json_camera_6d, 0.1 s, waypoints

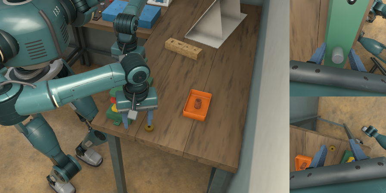R -21 78 794, 1 70 72, -99 12 -10, 60. L -56 -84 982, 1 70 71, -93 -25 26, 58. Base. Camera 765, -2 -71 -70
{"right": {"position": [-0.021, 0.078, 0.794], "rotation": [0.152, 0.706, -0.691, -0.988, 0.117, -0.097], "gripper": 0.060}, "left": {"position": [-0.056, -0.084, 0.982], "rotation": [-0.359, 0.666, -0.654, -0.933, -0.245, 0.263], "gripper": 0.058}, "base": [0.000, 0.000, 0.000]}

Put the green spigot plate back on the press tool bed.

{"right": {"position": [-0.022, 0.077, 0.794], "rotation": [0.152, 0.706, -0.692, -0.988, 0.117, -0.097], "gripper": 0.060}, "left": {"position": [-0.056, -0.082, 0.984], "rotation": [-0.362, 0.666, -0.652, -0.932, -0.250, 0.262], "gripper": 0.046}, "base": [0.000, 0.000, 0.001]}
